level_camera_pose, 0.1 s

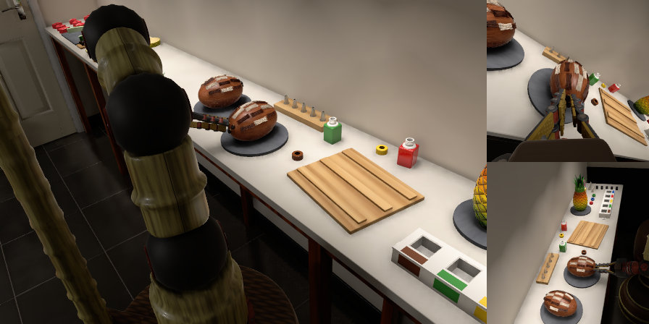R -126 571 1074, 86 43 28, 51 -59 -63, 10. Base. Camera 1510, -6 55 83, 99 11 0
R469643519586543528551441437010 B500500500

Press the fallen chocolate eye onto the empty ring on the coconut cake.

R469643519586543528551442437007
